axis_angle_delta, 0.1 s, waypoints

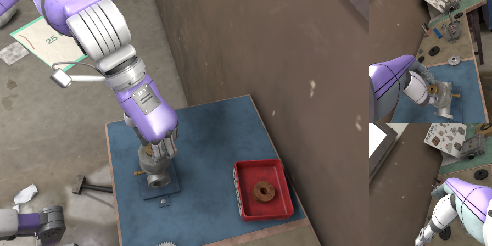R 467 -353 270, 88 37 -29, 26 -90 -36, 96, tips 15 -12 123, 21 106 124, 4 106 125, -13 107 122. L 490 -15 130, 0 0 -100, -48 88 0, 22, tips 15 -27 125, 24 -63 126, 6 -65 126, -10 -40 66. Camera 470 -280 611, 16 52 -84, 96 -28 1

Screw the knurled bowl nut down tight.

right position: 0.0 0.0 0.0
left position: -0.1 0.0 0.0; rotation: 0.00 0.00 -1.00 14.0; gripper: 0.4; thumb: 0.2 -2.5 -0.8; index: -0.2 1.0 -0.4; middle: 0.0 0.9 -0.5; ring: 0.0 0.0 -0.3
